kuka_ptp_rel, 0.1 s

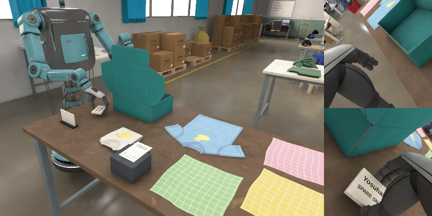R joints 27 14 -20 79 24 -60 -7, 548 -185 842, 0 0 -100, 93 37 0, 55, tips 15 12 124, 21 82 125, 4 82 126. L joints 25 20 -16 118 14 -96 23, 481 216 997, 0 0 -100, -100 0 0, 96, tips 15 12 123, 21 -106 124, 4 -106 125. Torso joints 391. Base. Camera 1500 -963 1395, -50 76 -42, 83 56 3

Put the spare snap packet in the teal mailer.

R: PTP_REL {A1 -1.27, A2 0.86, A3 0.70, A4 4.81, A5 -0.82, A6 -3.11, A7 2.19}
R: GRIP(39.8)
L: PTP_REL {A1 -0.04, A2 0.01, A3 0.00, A4 0.11, A5 -0.01, A6 -0.05, A7 0.02}
